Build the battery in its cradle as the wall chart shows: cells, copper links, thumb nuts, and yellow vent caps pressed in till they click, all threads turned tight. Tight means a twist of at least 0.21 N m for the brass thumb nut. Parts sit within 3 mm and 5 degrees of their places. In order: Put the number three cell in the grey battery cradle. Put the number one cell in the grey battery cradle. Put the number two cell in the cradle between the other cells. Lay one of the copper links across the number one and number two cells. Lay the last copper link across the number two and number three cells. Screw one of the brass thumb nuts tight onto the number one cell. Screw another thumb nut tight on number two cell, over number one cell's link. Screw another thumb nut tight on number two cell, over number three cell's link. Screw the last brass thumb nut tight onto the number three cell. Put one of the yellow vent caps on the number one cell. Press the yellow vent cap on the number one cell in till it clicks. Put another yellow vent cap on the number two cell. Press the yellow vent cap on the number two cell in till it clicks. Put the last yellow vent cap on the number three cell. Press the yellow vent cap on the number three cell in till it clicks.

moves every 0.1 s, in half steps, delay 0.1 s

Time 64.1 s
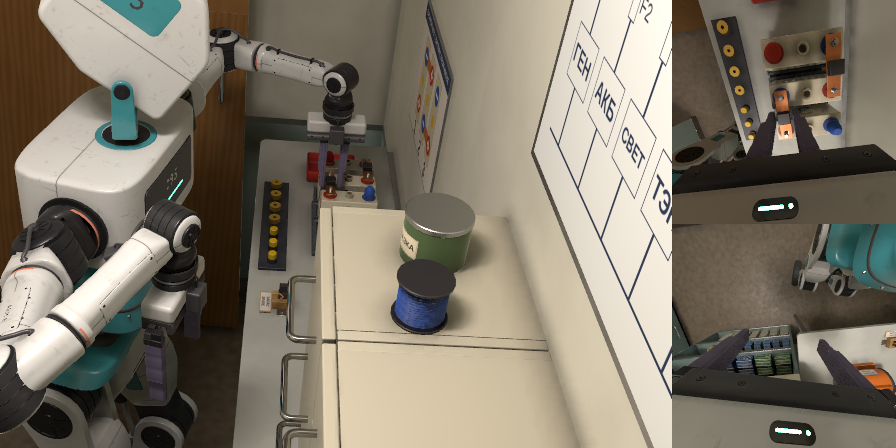C537 R461746482500600500522500597128e419700424 L523775662500600500600500503030e455712694

L500486500
L500464502
L490454510500484500510
L474456524500460500500
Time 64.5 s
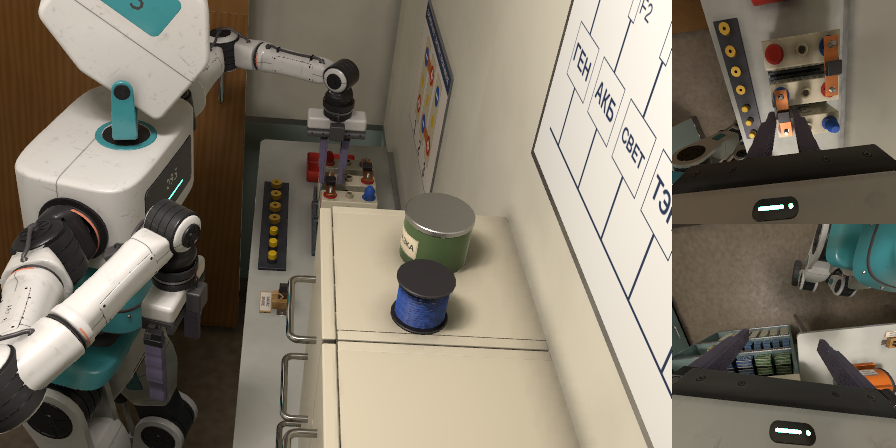C537 R461746482500600500522500597128e419700424 L523772662500600500600500503030e455712694

R500500500e500500500 L459470540500436500500e456516507
L452488553500420500500e444524507
L449508558498412502500e434522505
L451526563500410502500e437516501
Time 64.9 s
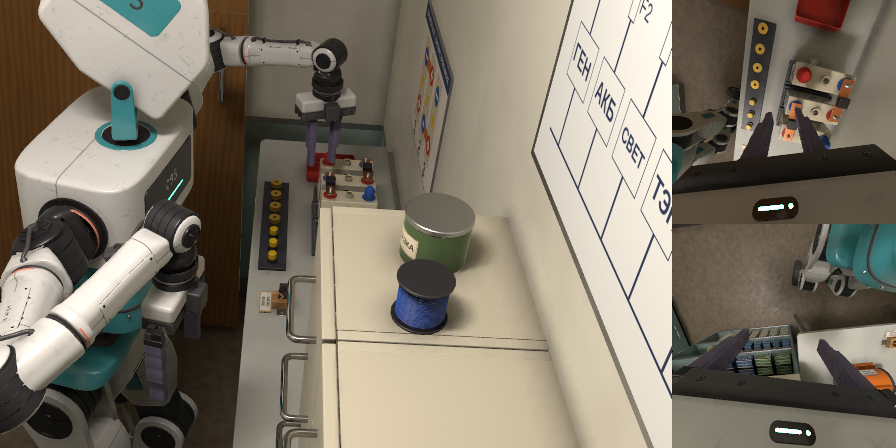C537 R461746482500600500522500597128e418700425 L515765671501600500589499547040e446715696

L457538564502410502500e437514499
L459546562500412500500e440514496
L463550561500412500500e444512494
L466554559500412500500e455512492
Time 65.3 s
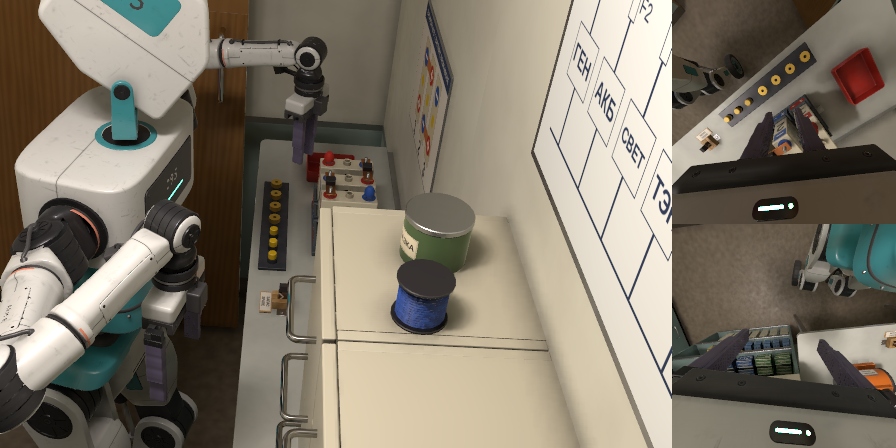C537 R461746482500600500522500597128e418701424 L504773684500600500538500592040e431719696

L469558560502412500500e465514492
L472560558500412500500e469510493
L472558558500412500500e473508493
L472558558502414500500e479508494
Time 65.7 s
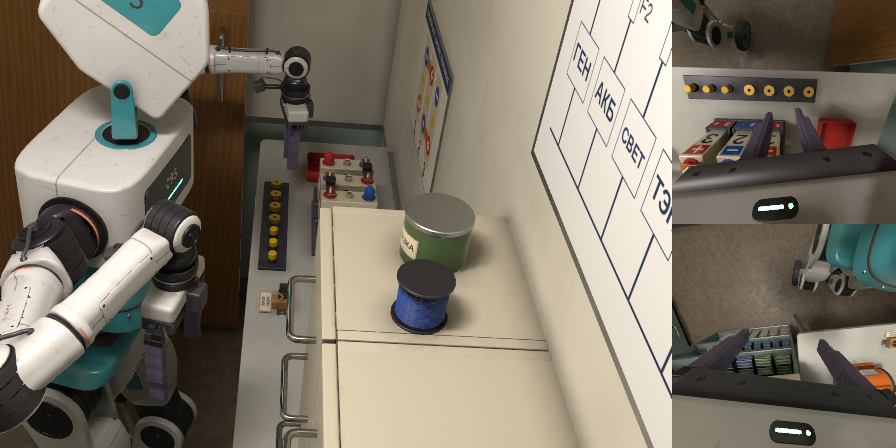C537 R461746482500600500522500597128e418700424 L497785698500600499471501596040e422721694

L475556552502420500500e487510496
L480550543500432500500e490510496
L484540532500450498500e494510497
L490532521502470500500e496508497
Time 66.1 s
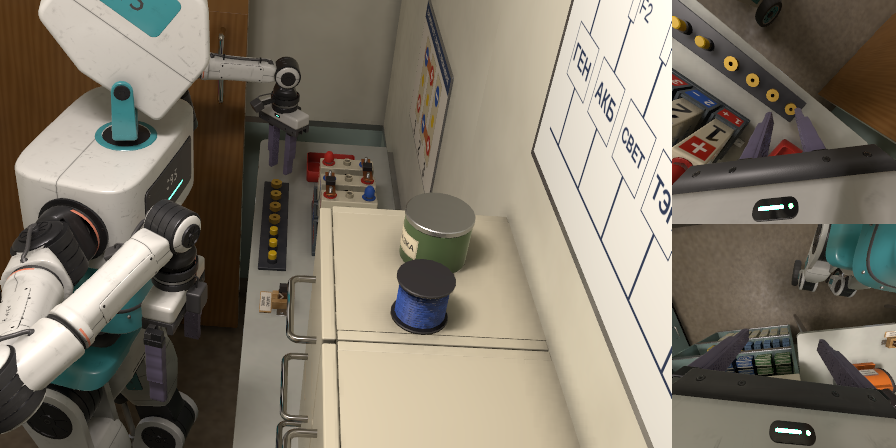C537 R461746482500600500522500597128e419701425 L492798709500600499422500562040e419723693

L496522510500486500500
hold
hold
hold
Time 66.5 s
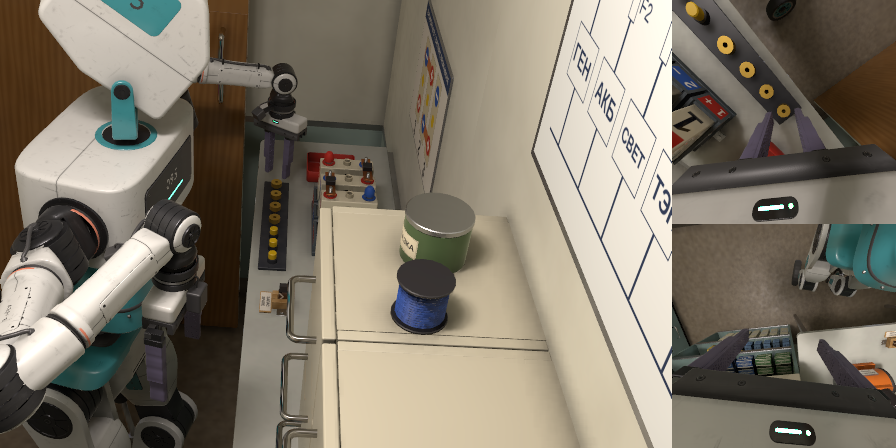C537 R461746482500600500522500597128e418700424 L490803712500600499413500550040e419724693

L500510500502514500500
L500522500502526500500
L500526498500530500500
L500524498500528500500
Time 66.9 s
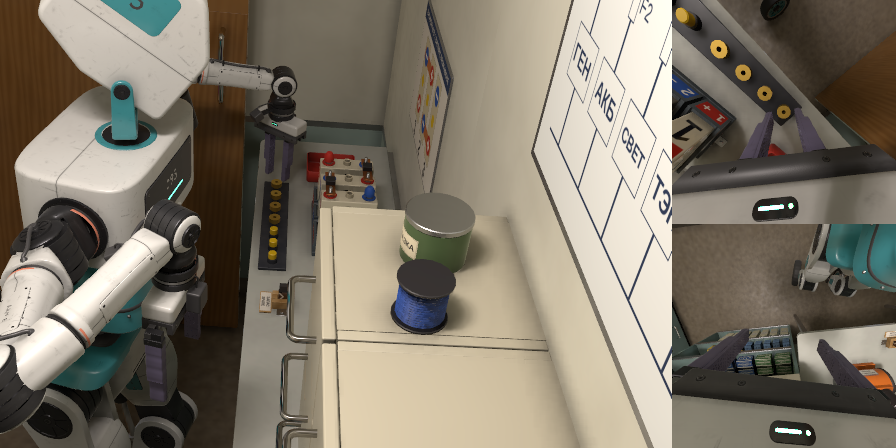C537 R461746482500600500522500597128e418700424 L490805712500600500419500558040e419724693

L500522500500516500500
L500520502500506500460
L500512500
hold
